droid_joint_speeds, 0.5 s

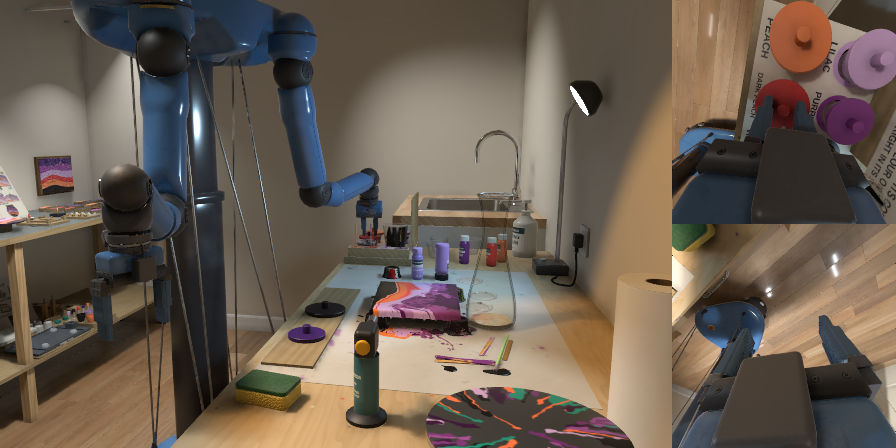R joints 45 9 104 0 -113 -45, 363 -499 132, 0 0 -100, 1 -100 0, 94. L joints 93 9 92 -10 -81 27, 21 702 84, -18 33 -93, 87 49 0, 32. Torso joints 757. Base. Camera 1138 -967 426, -60 78 -15, 79 61 -1

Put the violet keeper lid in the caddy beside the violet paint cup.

[0.00, 0.00, -0.01, 0.00, 0.00, 0.00, 0.00, -0.02, -0.04, 0.21, 0.00, -0.16, -0.02, 0.36, 0.000, 0.000, 0.000, 0.000]
